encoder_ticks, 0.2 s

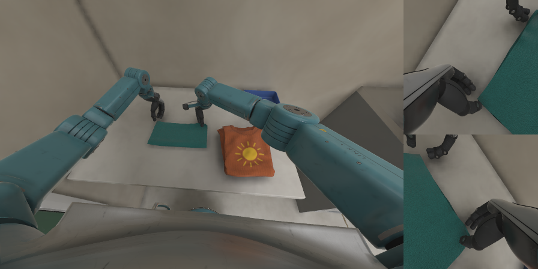R joints 73 -6 -83 45 57 -66 37, 547 44 875, -31 -10 -94, 90 28 -33, 27, tips 15 26 125, 21 68 126, 4 68 126. L joints 57 23 -40 56 44 -84 0, 562 271 875, -45 12 -88, -85 23 47, 27, tips 15 -26 125, 21 -68 125, 4 -68 125. Torso joints 357. Base. Head 5 56. Camera 122 6 1401, 56 4 -83, 8 -100 0
2877,1975,1105,2557,2695,1292,2474,27,15,26,125,21,68,126,4,68,126,2700,2311,1597,2687,2544,1087,2052,27,15,-26,125,21,-68,125,4,-68,125,357,0,0,2048,2100,2687

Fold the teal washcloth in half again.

2880,2001,1100,2605,2666,1311,2507,27,15,26,125,21,68,126,4,68,125,2679,2331,1611,2736,2542,1119,2062,28,15,-26,125,21,-68,125,4,-68,125,357,0,0,2048,2099,2687
